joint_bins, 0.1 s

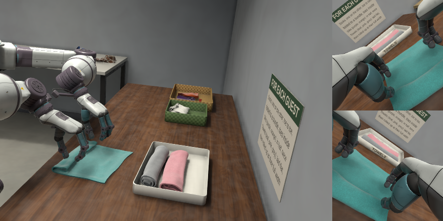R joints 137 52 -107 131 45 -77 91, 678 -134 865, 12 -2 -99, 99 -5 12, 30, tips 21 33 153, 30 83 155, 6 84 155. L joints 119 45 -87 125 44 -77 73, 704 44 865, 12 -2 -99, -97 20 -12, 29, tips 22 -33 153, 30 -83 154, 6 -83 154. Torso joints 292. Base. Camera 1093 -1069 1402, -10 94 -33, 99 14 9

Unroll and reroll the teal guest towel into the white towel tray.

127 129 128 132 123 126 130 65 128 128 128 128 128 128 128 128 128 127 129 128 133 123 125 132 65 128 128 128 128 128 128 128 128 128 128 128 128 128
